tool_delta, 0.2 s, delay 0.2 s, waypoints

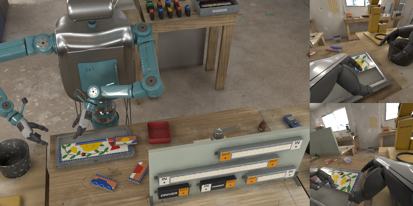R -518 1278 1200, 76 64 15, 19 0 -98, 49, tips 14 3 124, 15 91 126, 6 43 74. L -402 1319 1274, -61 79 0, -18 -14 97, 36, tips 15 -12 125, 15 -83 126, 6 -43 75. Base. Camera 1381, 0 67 75, 100 1 0

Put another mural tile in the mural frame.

R500500501500501500499t500499500i500500500m500500500 L437474441502506507513t500509500i500491500m500500499 B500501500
